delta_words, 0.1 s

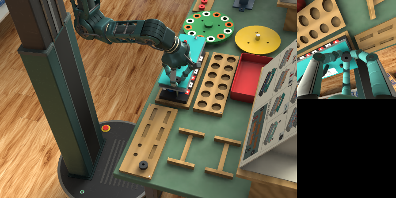R 23 994 993, -1 100 1, -96 -1 -26, 23, tips 0 -21 152, 17 10 152, -16 9 152. Base. Camera 1114, -6 74 67, 100 8 0

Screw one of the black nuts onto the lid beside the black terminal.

R left 1 up 1 near 1 cw 22 close 15t500506497i493496497m507496497
